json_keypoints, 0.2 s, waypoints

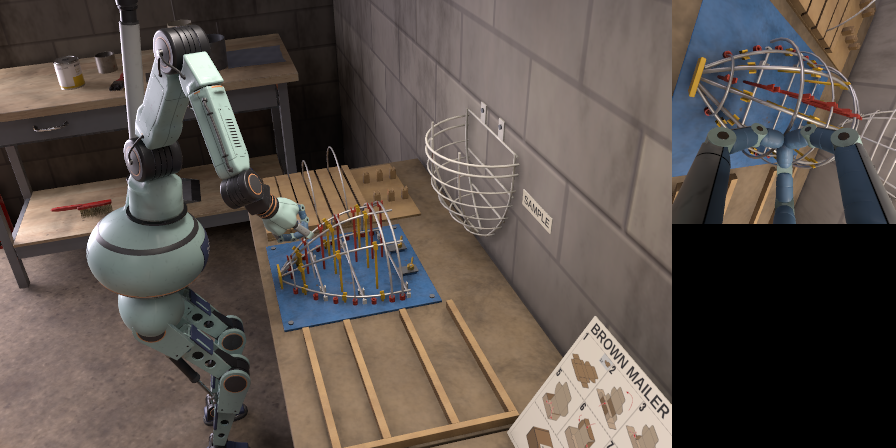R 327 -279 968, 55 32 -77, 83 -12 54, 1, tips 0 -9 132, 7 5 132, -7 5 133. Base. Camera 180 -1699 1871, 13 84 -53, 98 -20 -7
{"arm": {"points": [261.0, -317.6, 1060.5, 318.5, -277.8, 962.4, 336.2, -280.4, 974.0], "thumb": [0.0, -9.1, 132.4], "index": [7.0, 5.1, 132.5], "middle": [-6.7, 4.8, 132.7]}, "base": [0.0, 0.0, 0.000]}

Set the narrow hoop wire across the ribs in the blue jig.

{"arm": {"points": [264.1, -323.1, 1030.8, 324.0, -282.5, 934.5, 340.9, -286.0, 945.8], "thumb": [0.0, -5.1, 130.0], "index": [3.0, 1.5, 128.5], "middle": [-2.8, 1.2, 128.6]}, "base": [0.0, 0.2, 0.000]}
